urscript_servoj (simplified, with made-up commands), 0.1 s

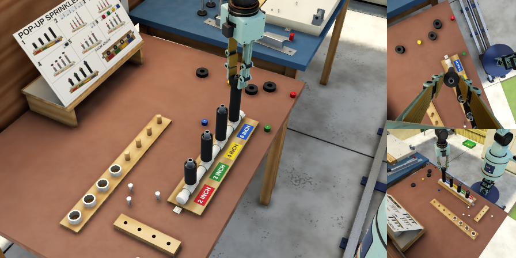R joints 22 31 113 0 36 99, 668 -255 240, 0 0 -100, -85 52 0, 49. Torso joints 165. Camera 251 834 1109, 34 -64 -69, -88 -47 0
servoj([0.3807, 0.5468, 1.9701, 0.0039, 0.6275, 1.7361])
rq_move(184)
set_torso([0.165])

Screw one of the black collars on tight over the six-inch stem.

servoj([0.3811, 0.5467, 1.9704, 0.0047, 0.6270, 1.8834])
rq_move(192)
